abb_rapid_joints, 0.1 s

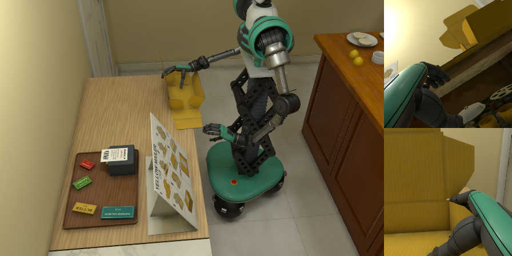R joints -17 15 -17 105 -10 -6 61, 452 -88 920, 54 59 -60, 84 -29 46, 96, tips 20 -13 123, 21 107 124, 4 106 126, -13 107 122, -28 105 102. L joints -20 41 -45 72 -135 -73 169, 279 251 807, 87 -23 -43, -42 11 -90, 70, tips 15 -4 124, 21 -89 125, 4 -89 125, -13 -90 122, -27 -91 109. Torso joints 397. Base. Camera 501 1681 2126, -7 -75 -66, -100 9 0
T_ROB_R: MoveAbsJ [-16.5,14.6,-16.6,104.7,-10.1,-5.7,60.8], vmax, fine, tool0;
T_ROB_R: g_MoveTo 96.0;
T_ROB_R: Set_thumb [19.8,-13.0,122.9];
T_ROB_R: Set_index [21.1,107.1,123.7];
T_ROB_R: Set_middle [3.9,106.1,125.6];
T_ROB_R: Set_ring [-12.5,107.0,121.5];
T_ROB_R: Set_little [-28.2,104.6,102.1];
T_ROB_L: MoveAbsJ [-19.6,41.2,-44.7,71.8,-134.8,-73.4,169.0], vmax, fine, tool0;
T_ROB_L: g_MoveTo 69.7;
T_ROB_L: Set_thumb [14.8,-4.4,124.4];
T_ROB_L: Set_index [21.2,-88.9,125.3];
T_ROB_L: Set_middle [3.7,-89.4,125.2];
T_ROB_L: Set_ring [-12.5,-89.9,121.7];
T_ROB_L: Set_little [-27.4,-91.1,108.5];
Set_torso [397.0];
Set_base [0.0,0.0,0.0];

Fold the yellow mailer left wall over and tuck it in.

T_ROB_R: MoveAbsJ [-16.9,11.0,-15.5,101.3,-13.0,-1.8,58.6], vmax, fine, tool0;
T_ROB_R: g_MoveTo 95.8;
T_ROB_R: Set_thumb [-2.4,-19.0,117.4];
T_ROB_R: Set_index [22.5,104.3,124.7];
T_ROB_R: Set_middle [3.9,105.5,125.5];
T_ROB_R: Set_ring [-12.6,106.7,121.6];
T_ROB_R: Set_little [-28.2,104.3,102.2];
T_ROB_L: MoveAbsJ [-14.8,41.3,-48.2,68.5,-133.8,-74.1,170.3], vmax, fine, tool0;
T_ROB_L: g_MoveTo 91.6;
T_ROB_L: Set_thumb [14.8,8.8,123.9];
T_ROB_L: Set_index [21.3,-102.3,124.8];
T_ROB_L: Set_middle [3.7,-102.2,125.2];
T_ROB_L: Set_ring [-12.6,-101.2,121.7];
T_ROB_L: Set_little [-27.4,-100.0,104.6];
Set_base [0.0,-0.1,0.0];
